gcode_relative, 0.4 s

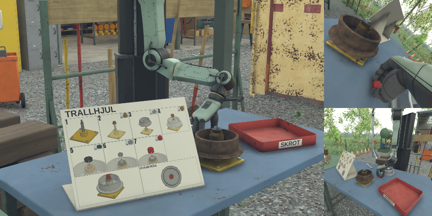R 405 136 22, 0 -1 -100, 38 -93 0, 23, tips 20 35 148, 31 76 149, 8 80 149, -13 52 68. Base. Camera 2029 -529 614, -93 27 -25, 28 96 0

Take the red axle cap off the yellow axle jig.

G91 G1 X0.0 Y0.2 Z6.9 A0.0 B0.0 C0.0 S39.5
M100 (thumb) -0.5 -8.6 0.2
M100 (index) 0.0 9.4 0.1
M100 (middle) -0.1 7.8 0.1
M100 (ring) 0.0 -3.4 7.8
